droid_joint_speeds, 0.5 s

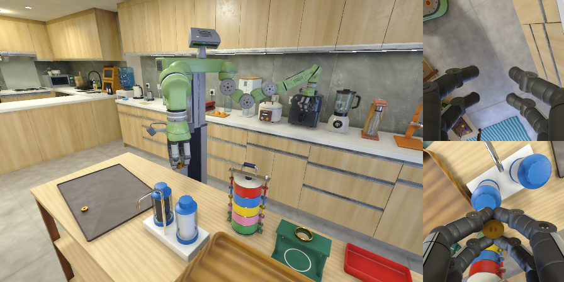R joints 36 56 48 14 107 163 -89, 556 -536 335, 0 0 -100, -94 34 0, 0, tips 19 -6 146, 18 7 146, -18 6 146, -18 -7 146. L joints 43 54 56 8 105 165 -43, 502 583 351, 0 0 -100, 26 97 0, 34, tips 18 25 146, 18 -25 146, -18 -25 146, -18 24 146. Torso joints 712. Base. Camera 1047 -849 642, -68 63 -37, 68 73 1

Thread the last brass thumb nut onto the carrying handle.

[0.00, 0.00, 0.00, 0.00, 0.00, 0.00, 0.00, 1.00, 0.000, 0.000, 0.000, 0.000, 0.000, 0.000, 0.000, 0.000, 0.000, 0.000, 0.000, 0.000, 0.00, 0.00, -0.01, 0.00, 0.00, 0.00, 0.00, 0.73, 0.000, 0.000, 0.000, 0.000, 0.000, 0.000, 0.000, 0.000, 0.000, 0.000, 0.000, 0.000, 0.000, -0.001, 0.017, -0.291]
